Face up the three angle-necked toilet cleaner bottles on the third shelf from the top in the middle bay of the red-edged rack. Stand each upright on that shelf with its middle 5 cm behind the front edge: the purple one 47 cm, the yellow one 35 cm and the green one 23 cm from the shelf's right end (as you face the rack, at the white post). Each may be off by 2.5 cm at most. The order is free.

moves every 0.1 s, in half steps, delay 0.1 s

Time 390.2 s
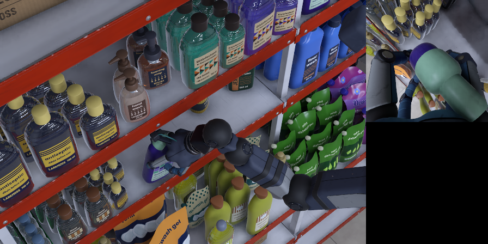C554 R469840467443579523566527570077t500457645i536504646m499550647r471503644e557829432

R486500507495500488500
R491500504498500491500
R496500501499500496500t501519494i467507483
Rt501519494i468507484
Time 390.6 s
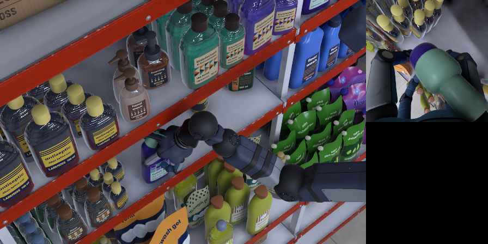C554 R466841468450584520568524569077t500457645i536504646m499550646r471503644e551821434

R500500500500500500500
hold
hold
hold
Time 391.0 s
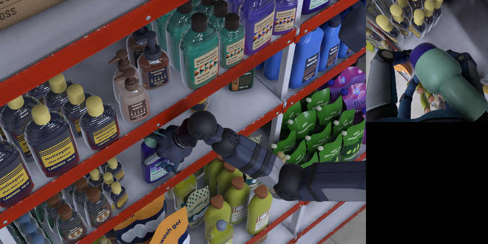C554 R466841469451585520568524569077t500457645i536504646m499550646r471503644e551821434

R500502500t501510498i483503494m504477495
Rt500499500i499500500m500499500
Ri501500500m501500500r499500500
Rm501500500
Rt500500499i500501499m501500500r498500500
Rt500499500m500501500r498500500
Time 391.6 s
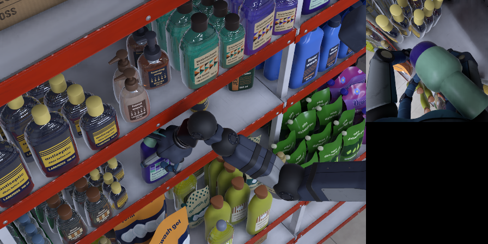C554 R466841469451585520568524569081t500455646i539503646m498552646r471503644e551821434

Rt500496500i504501499m501505500r494500500
Rt500491501i513499500m501509500r485498502
Rt500487500i519497500m501511500r478498502
Rt500487501i522496500m501511500r477497502
